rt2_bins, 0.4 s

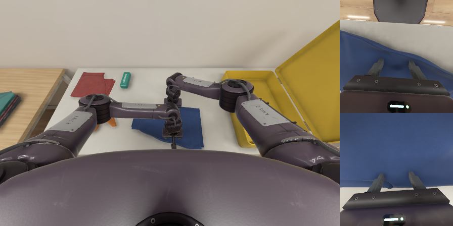R 519 -19 21, 0 0 -100, 3 100 0, 70. L 320 -15 20, 0 0 -100, 3 100 0, 72. Base. Head 0 62. Camera 121 0 733, 47 0 -88, 0 -100 0

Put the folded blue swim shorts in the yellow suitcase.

0 128 129 127 128 128 128 93 128 128 127 128 128 128 94 128 128 128 128 128
